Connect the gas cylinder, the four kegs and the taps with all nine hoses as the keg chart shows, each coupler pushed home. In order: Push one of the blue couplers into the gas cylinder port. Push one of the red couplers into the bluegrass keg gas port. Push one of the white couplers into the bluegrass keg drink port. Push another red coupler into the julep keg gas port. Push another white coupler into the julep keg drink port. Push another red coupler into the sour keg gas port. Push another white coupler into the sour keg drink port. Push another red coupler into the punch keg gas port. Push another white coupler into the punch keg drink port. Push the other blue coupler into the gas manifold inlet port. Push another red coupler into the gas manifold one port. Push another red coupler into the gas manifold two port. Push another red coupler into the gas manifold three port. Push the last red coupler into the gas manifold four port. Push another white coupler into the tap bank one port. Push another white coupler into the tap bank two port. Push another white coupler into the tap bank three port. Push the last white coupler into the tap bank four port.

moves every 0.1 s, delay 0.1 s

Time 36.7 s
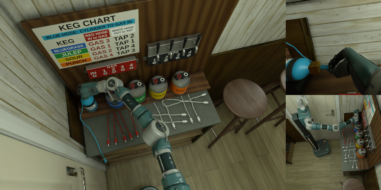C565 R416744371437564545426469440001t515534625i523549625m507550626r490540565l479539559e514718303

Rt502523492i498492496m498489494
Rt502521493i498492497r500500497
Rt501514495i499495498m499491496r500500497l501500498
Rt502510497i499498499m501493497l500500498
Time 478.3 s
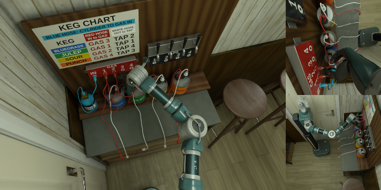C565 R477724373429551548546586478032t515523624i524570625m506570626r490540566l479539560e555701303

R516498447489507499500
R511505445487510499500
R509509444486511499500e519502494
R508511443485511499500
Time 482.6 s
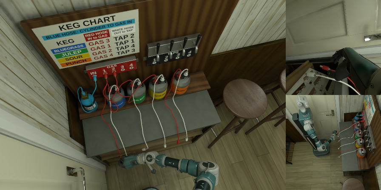C565 R469832290452578540421482441032t515523624i524570625m506570626r490540566l479539560e576760264

R490517506498499497500
R491514506
R493512505
R495507502500500499500
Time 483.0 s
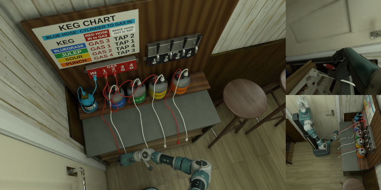C565 R465839293454580537422482440032t515523624i524570625m506570626r490540566l479539560e570764265

hold
hold
hold
hold
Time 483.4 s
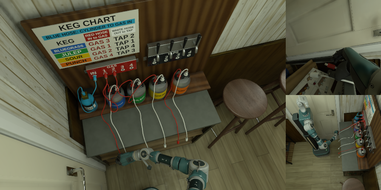C565 R465840294454581537421483441032t515523624i524570625m506570626r490540566l479539560e569764265

hold
hold
hold
Ri500499500m500499500
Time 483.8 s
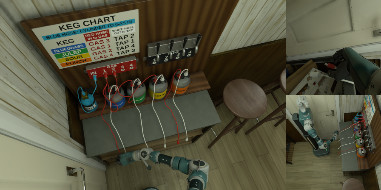C565 R465840294454581537421483441032t515523624i524570625m506570626r490540566l479539560e569764265

R500500499t500504500i500495500m500495500
R500501499m500495500
Ri500495500m500494500
R500500498t500503501i500494500m500494500
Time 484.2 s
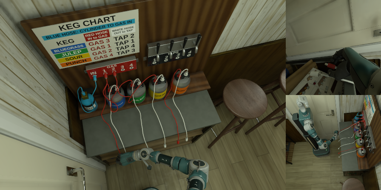C565 R465841294454581537421483441024t515527624i524566625m506565626r490540566l479539560e569764265

Rt500503501m500494500
Rt500504500i500494500m500494500
Rt500506500i500494500m500494500
Rt500506500i500494500m500494500
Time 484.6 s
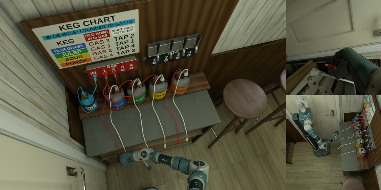C565 R465841294454581537421483441014t515530625i524559626m506559626r490540566l479539560e569764265

Rt500501499i500494499m500499499
Rt500503499i500496500m500497499
Rt500510498i499497499m500495498l500500499
R499499499t501515496i499497498m499493497r500500497l500500498
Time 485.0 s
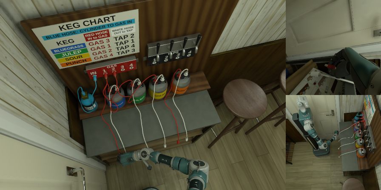C565 R465841294454581537421483441012t515530625i524555626m507557626r490540566l479539560e569764265

Rt501518495i498495497m499491496l501500497
hold
Ri498493498r500500497l501500497
hold
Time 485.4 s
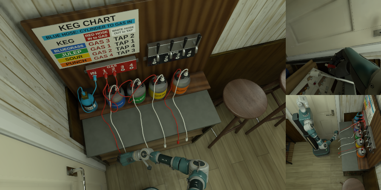C565 R465841294454581537421483441009t515532625i524556625m506557626r491540563l480539557e569764265

Rt501512497i499495498m500493497
Rt500504499i500498499m500498499r500500501l500500501
Rt500499500i500501500m500501500r500500502
Rt500499500i500502500
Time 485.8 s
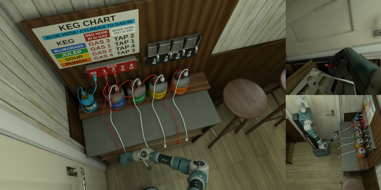C565 R465841294454581537421483441011t515531625i524556625m506558627r491540562l479539556e569764265

Rt500499500i500502500m500502500
Rt500498500i500503500m500502500
Rt500495499i500507500m500507499l500500501
Rt500497499m500506499r500500502l500500502
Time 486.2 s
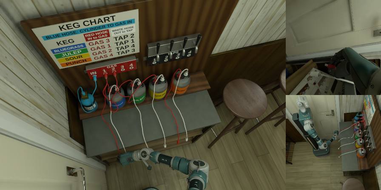C565 R465841294454581537421483441015t515529625i524559626m506560627r491540563l479539557e569764265

Rt500500499m500504499
Rt500502500
Rm500499500r499500502l500500501
Rt500502500l500500501
hold
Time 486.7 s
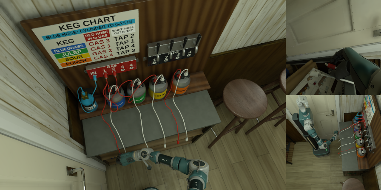C565 R465841294454581537421483441020t515529624i524564625m506564626r490540566l479539559e569764265

R499500499
R499500500
R498501501
hold
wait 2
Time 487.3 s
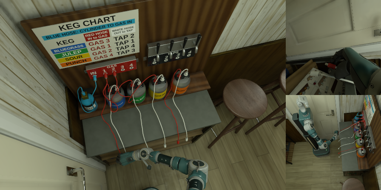C565 R464841294454581537421483441020t515529624i524564625m506564626r490540566l479539559e568764265

hold
hold
R500500499
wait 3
Rt500504500i500495500m500494500
hold
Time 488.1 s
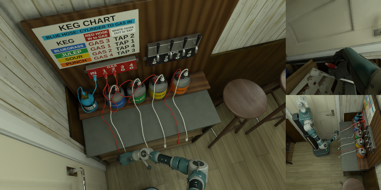C565 R465841294454581537421483441018t516530624i524563626m506563626r490540566l479539559e568764265

Rt499504500i500494500m500494500
Rt499500500i500494500m500494500
Rt500503499i500498499m500498499
Rt501509497i499497498m500497497r500500498l500500499
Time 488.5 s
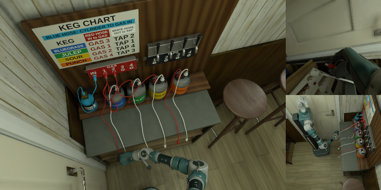C565 R465841294454581537421483441013t515530625i524558626m506557626r490540566l479539559e568764265

Rt502515496i499497498m499496497r500500497l501500497
Ri499495498
Rm499494498r500500497l501501497
Ri499493498r500500497l501500497
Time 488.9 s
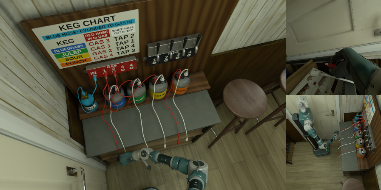C565 R465841294454581537421483441010t515533624i524559625m506558625r490540562l479539556e568764265

hold
Rr500500497l500500498
R500500499
Rr500501497l500501498
hold
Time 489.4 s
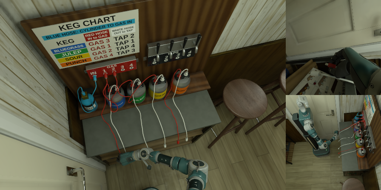C565 R465841294454581537421483441010t515533624i524559625m506558625r490540559l479539554e568764265

R500499499
Rr500501499l500501499
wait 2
R500488499t502516494i498492497m500493496r499501499l500501499
R500475498t502517494i498491497m500492496
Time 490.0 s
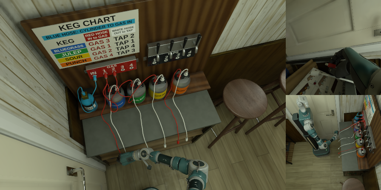C565 R465841294454581537421483441010t515533624i524559625m506558625r490541557l478541552e569763265

R500461497t502518494i498490497m500491496r500501499
R501453496r500501499
R501448497501498501500
R502447497503496501500
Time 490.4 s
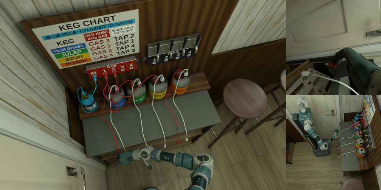C565 R465825294454580538421483441010t515534624i524559626m506557625r490542556l478542551e576751274

R504447499506493502500
R507448502509490504500
R509451504511487506500
R510455504512486506500
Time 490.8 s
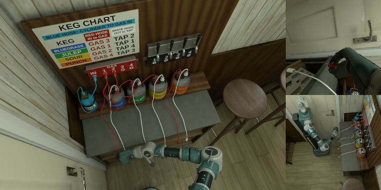C565 R467803294447575540429487431010t515534624i524559626m506557625r490543556l478542551e584741277

R509459504513486506500
R509462505513485506500
R509464506513485506500
R509466506513485506500
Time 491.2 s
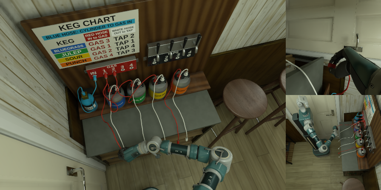C565 R471786297433562540446496416010t515534624i524559626m506557625r490543556l478542551e590736275

R508467506513486506500
R508468508513486505500
R508469510514486504500
R508470512515486503500
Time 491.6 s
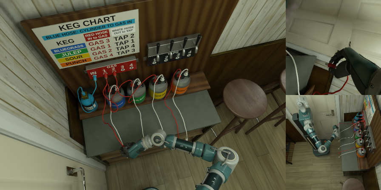C565 R475770300420549535467511406010t515534624i524559626m506557625r490543556l478542551e593732275

R507471513515486502500
R506472514515487501500
R506473516516487500500
R506474517517488499500
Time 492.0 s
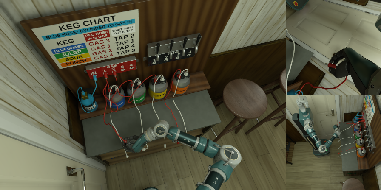C565 R478759306413540528484531406010t515534624i524559626m506557625r490543556l478542551e592728277

R505476518517489498500
R504478520517489497500
R503479521517490496500
R503480521518491496500
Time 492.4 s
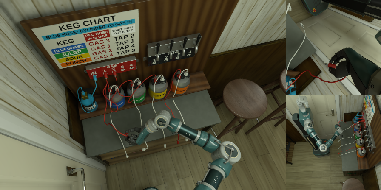C565 R480750314410538523499551414010t515534624i524559626m506557625r490543556l478542551e589724282

R502482521518491495500
R502483521518492495500
R501485522518493494500
R502486522518493494500t502518494i498489496m500492497
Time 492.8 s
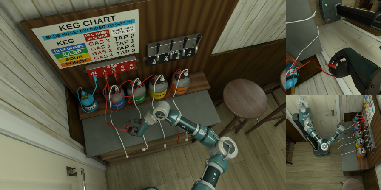C565 R482743323410539522513570430010t515534624i524559626m506557625r490543556l478542551e585720286

R501487522518493493500
R501488523519494493500
R500488523519494493500
R500488524518494493500
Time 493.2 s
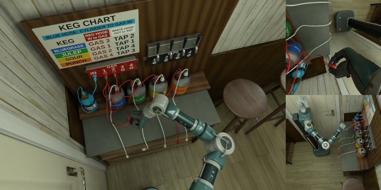C565 R483738333412542524526584452010t515534624i524559626m507558626r490543556l478542551e581717290

R500489525518495494500
R500489526519495494500
R500489527519494493500
R499489529519494493500
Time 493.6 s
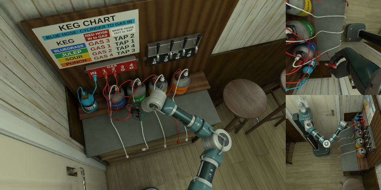C565 R483734344414543527538590477010t515534624i524559626m507558626r490543556l478542551e577713293

R498491534518494493500
R497492539518495494500
R494497544514496495500
R491502547509498497500
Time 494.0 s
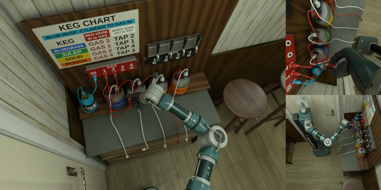C565 R483731360416544531547588503010t515534624i524559626m507558626r490543556l478542551e571711297

R487506549505499499500
R486506547
R488505540
R491502531
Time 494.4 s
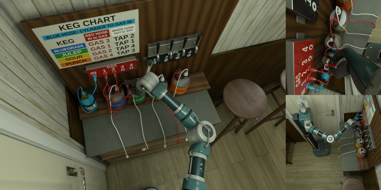C565 R478733382416544531549587509010t515534624i524559626m507558626r490543556l478542551e556710302

R495500517500501500500
hold
R499499498
hold
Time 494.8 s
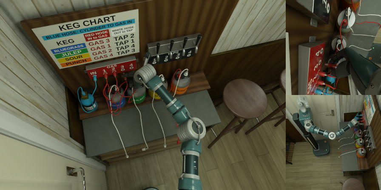C565 R477733387416544532549587509010t515534624i524559626m507558626r490543556l478542551e552709303

hold
Rt503518494m499491496
R498499498
hold
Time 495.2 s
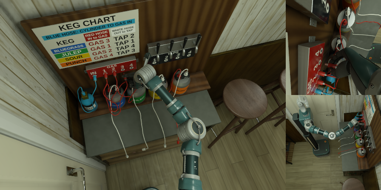C565 R477734386416544532549587509010t516534624i524559626m507558626r490543556l478542551e552709303

hold
hold
R498498503498501499500
R497497508497501499500
R496497510497501499500
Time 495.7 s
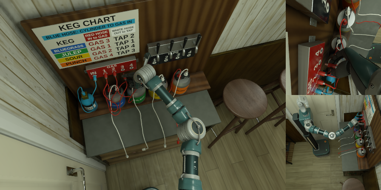C565 R476733388417545532550586507010t516534624i524559626m507558626r490543556l478542551e548707304

R497498508
hold
R500499500
R500499498500500500500
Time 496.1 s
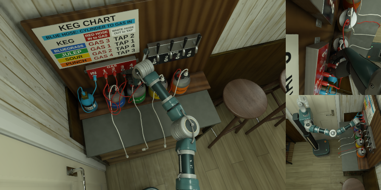C565 R475733391417546531550586505010t516534624i524559626m507558626r490543556l478542551e544705304

hold
hold
R498501500503501500500
R498502501506502501500
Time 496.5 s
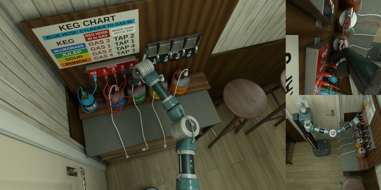C565 R475733392417546533550586506010t516534624i524559626m507558626r490543556l478542551e544706304

R498502502505502501500
R499500503
R498499502
Rt505518494m499491495
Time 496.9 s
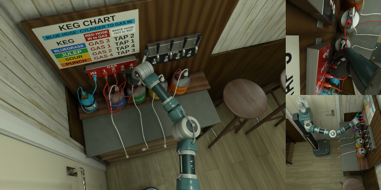C565 R475734393418544536550586508009t515534624i524558626m507557626r490543556l478542551e545707304

hold
hold
hold
R498500503
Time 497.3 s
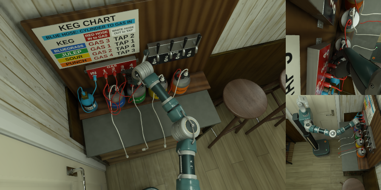C565 R475734393417544536550586508009t516534624i524558625m507557625r490543556l478542551e544707304

R497500505
R497499504
hold
hold
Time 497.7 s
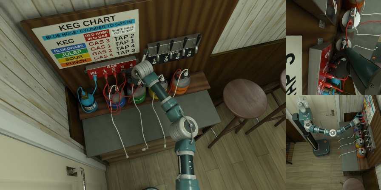C565 R475734394417544535550586508009t515534624i524558625m507557625r490543556l478542551e542706304

hold
Rt503509497i499495498m499496498
Rt501500500i500499500m500499500
Rt500499500i500501500m500501500
Rt500499500i500502500m501502500
Rt500498500i500502500m500503500
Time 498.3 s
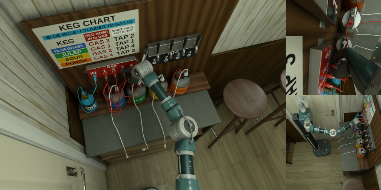C565 R474734395418544536550586508013t515531624i524559625m507559625r490543556l478542551e542706304

Rt501498500i500503500m500503500
Rt501497500i500505500m500503500
Rt500499500i500505500
Ri501505501
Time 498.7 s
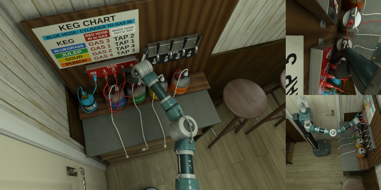C565 R474733395417544536550586508018t515529624i524562625m507562625r490543556l478542551e542706304

hold
hold
hold
R501500496499502499500
R501499492496507498500
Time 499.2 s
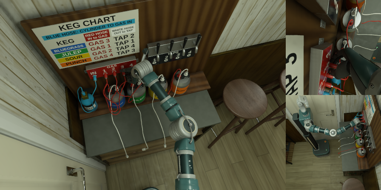C565 R475734394419545537550586506020t515529624i525566626m507563625r490543556l478542551e542706304

R502497488494511497500m500502500r500499502l500499501
R501495485493512497500i499499499r500497503l501497503
R502495485493513497500m499502500r500498506l500499504
R502496486493513497500r500499504l500499503
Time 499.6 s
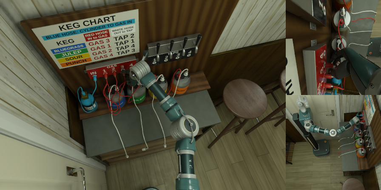C565 R476733390428552546553584488021t515529624i524565625m507565626r490540560l478540554e543704304

R501498489494510497500r500500503l500501504
R500499493497505498500r500500502l501499505
Rr500500502
R500499498r500500502
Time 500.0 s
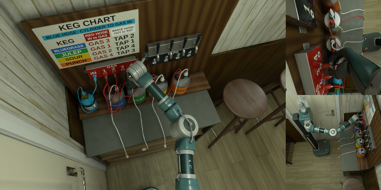C565 R477733388432555549554582481021t515529624i524565625m506565626r490540563l479539559e542703304

Rr500500502
Rr500500502
Rr500500502
hold
R500499498
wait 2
Rt500504500i500496500m500495500
R500500497
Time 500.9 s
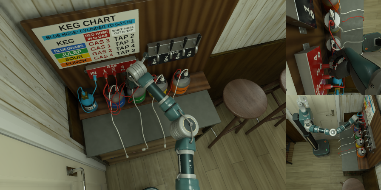C565 R477732388432555549554582481017t515531624i524563625m506563626r490540566l479539559e542703304

Rt500504500i500496500m500494500
R500500497t500504500i500496500m500494499
Rt500504500i500496500m500494499
Rt500504500i500496500m500494499
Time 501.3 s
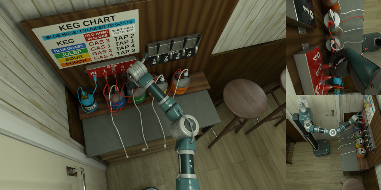C565 R477733387432555549554582481008t515535624i524558625m506557625r490540566l479539559e543703304

Rt500502500i500496500m500495500
R499499499t500499500i500496500m500495500
R498500500i500495500m500494500
R498499502i500495500m500493499
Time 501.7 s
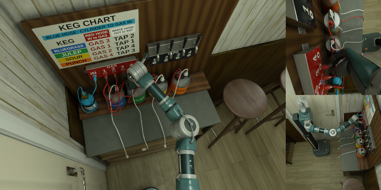C565 R477733387432555548554582482005t515534625i524553625m506553627r490540566l479539559e543703304

R498499504i500495500m500493499
R497499506i500495500m500497499
R496499508t501503499i500498499m499496498
R495499509t503510497i499496498m499493496r500500499l500500499
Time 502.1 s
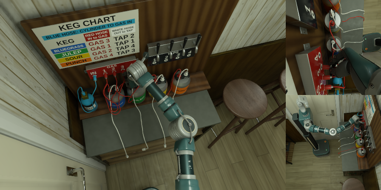C565 R477733389432556548554582481002t512534624i524550626m507553627r490540566l479539559e540702304

R495499510t504510498m499492496r500501498l500500498
R494500510t506510498i499497499m499491496r500500497l500500497
R494500509t508510498i499498499m499490495r500500497
R494501509t509511498i499498499m499488495r500500497l501501497
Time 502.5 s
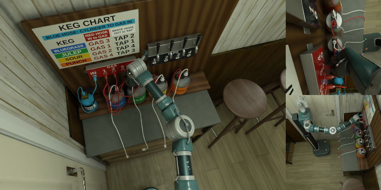C565 R477732391432556548554582481000t506538623i523547624m506555628r490540563l478539557e536701304

R495501506
R496502502t510512498i499497499m499486494r500501497l501501498
R497503499t510513497m499484493l500501498
R498502496t510515496i499496498r500501498
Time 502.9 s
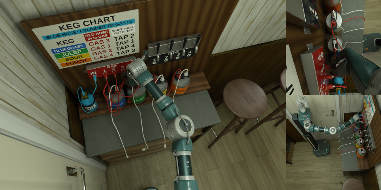C565 R477732390432556548554582481000t507539623i523546624m508555629r490541560l479541554e538702305

Rt510516495i498495498m498483492r500501498l500501498
R497501498t509518494i498494497m496482491
Ri498493497r500501498l500501498
hold
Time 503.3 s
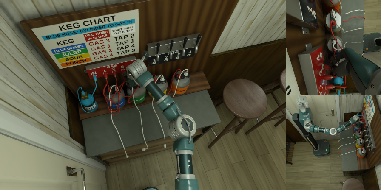C565 R477733390432556548554582481000t508539623i524546624m509555629r490542557l478542552e540702305

Rm496483491
Rt508511496i499499499m497489493r499500501l501499501
Rt507499500i500510502m498501497r499500504l501497503
Rt507491501i500516502m499510498r500497506l501498507
R498500498t508489502i501517502m500509497r500498507
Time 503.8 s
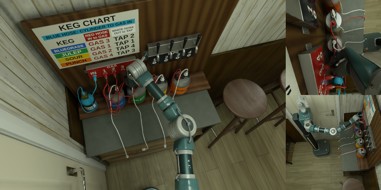C565 R476732390432555549554582482003t509538623i524552625m507559627r490541561l479539555e540702305

Rt508489501i501516500m499508497l500500504
Rt503494500i499509499m499503498r500500502
Rt500499500i499502499m499500500r500500501l500500501
hold
